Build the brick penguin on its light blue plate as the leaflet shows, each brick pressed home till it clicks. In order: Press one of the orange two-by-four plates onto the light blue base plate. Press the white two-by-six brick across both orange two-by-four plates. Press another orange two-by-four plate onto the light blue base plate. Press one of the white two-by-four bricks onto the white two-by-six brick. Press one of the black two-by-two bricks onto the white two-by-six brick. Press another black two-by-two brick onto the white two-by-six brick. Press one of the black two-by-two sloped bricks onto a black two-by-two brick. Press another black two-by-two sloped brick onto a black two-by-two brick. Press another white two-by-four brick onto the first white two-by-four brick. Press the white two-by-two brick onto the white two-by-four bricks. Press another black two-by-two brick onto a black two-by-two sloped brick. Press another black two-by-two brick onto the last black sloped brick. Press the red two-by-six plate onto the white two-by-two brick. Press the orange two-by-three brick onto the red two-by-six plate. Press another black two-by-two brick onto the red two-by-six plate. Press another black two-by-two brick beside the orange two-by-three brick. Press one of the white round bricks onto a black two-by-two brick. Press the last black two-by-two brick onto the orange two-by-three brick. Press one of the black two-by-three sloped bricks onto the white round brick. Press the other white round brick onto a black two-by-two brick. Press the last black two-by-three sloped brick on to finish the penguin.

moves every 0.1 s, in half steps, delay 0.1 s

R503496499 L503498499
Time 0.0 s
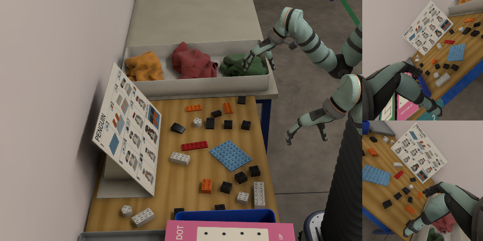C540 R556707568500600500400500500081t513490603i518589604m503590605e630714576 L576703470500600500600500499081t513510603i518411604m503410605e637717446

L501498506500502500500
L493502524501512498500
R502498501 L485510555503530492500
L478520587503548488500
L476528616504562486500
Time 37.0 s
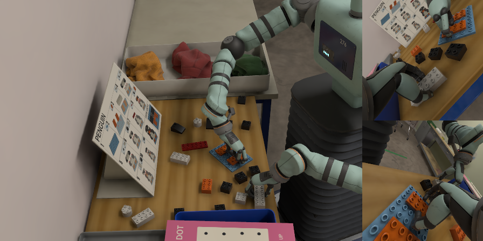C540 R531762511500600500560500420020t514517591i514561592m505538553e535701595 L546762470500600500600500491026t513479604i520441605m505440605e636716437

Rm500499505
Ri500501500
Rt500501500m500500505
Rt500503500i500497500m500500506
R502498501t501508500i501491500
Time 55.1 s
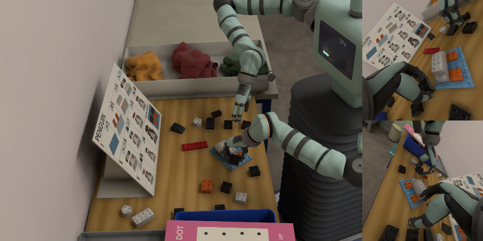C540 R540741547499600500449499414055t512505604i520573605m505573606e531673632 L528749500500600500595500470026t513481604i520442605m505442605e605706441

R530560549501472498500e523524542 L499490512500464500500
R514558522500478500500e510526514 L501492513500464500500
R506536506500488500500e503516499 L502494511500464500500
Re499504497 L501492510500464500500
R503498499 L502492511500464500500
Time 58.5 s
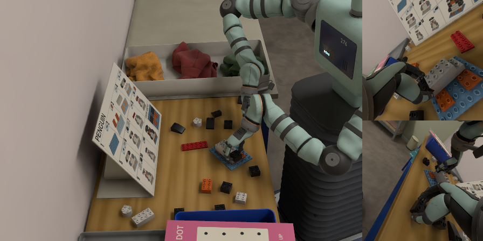C540 R546762556500600500467500406030t513517604i520559606m505558606e536685641 L529755508499600500582501557026t512481604i520443605m505442604e598723467

Rt500504500i500498500m500497499
Rt501514497i499495498m500493497
Rt502524494i499491497m500490496
Rt502526492i499489496m500488495
Ri499488496m499487495
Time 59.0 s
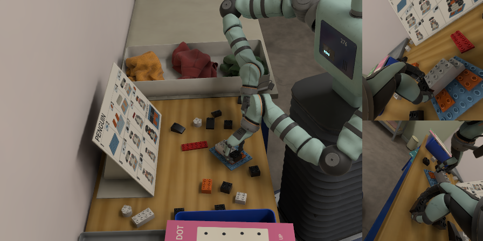C540 R546762556500600500467500406026t513518604i520557605m506557605e536685641 L529755508499600500582500557026t512481604i520443605m505443604e598723467

R498498499
R497498498i498488497
hold
hold
L503504499t502481495i499509498m500509498
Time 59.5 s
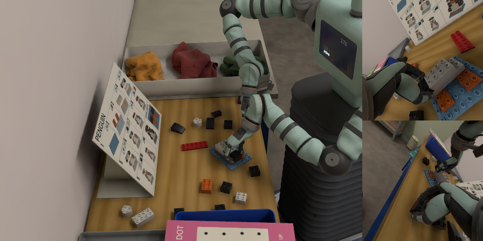C540 R545762555500600500467500406026t513518604i520557605m505557605e536685641 L529755508499600500582500557026t512481604i520443605m505443604e598723467

R501494498 L503494499t501494499i500503499m500503499
R499478497500506500500 L503494499t500501500i500499500m500500499
R496462495500514500500 Lt500501500i500499500m500499500
R487458484502524501500 Lt500501500i500498500m500498500
R476458472500532500500 L504492501t500501500i500498500m500498500e496492495
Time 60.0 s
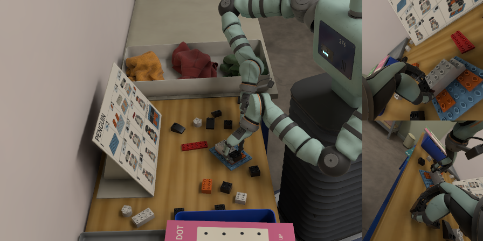C540 R544757554500600500460500408026t513518604i520557605m505557605e536683642 L529754508500600500582500557030t512484604i520441605m505441605e598723467

R468462462500536500500 L504472493t500505500i500494500m500494500
R459466453500538500500 L502452482t500506500i500493500m500493500
R449470447500536500500e478496440 L496450452i500494500
R442472440501536503500e476492431 L487458422t500502500
R436476431501532503500e481496425 L472472412i500498500
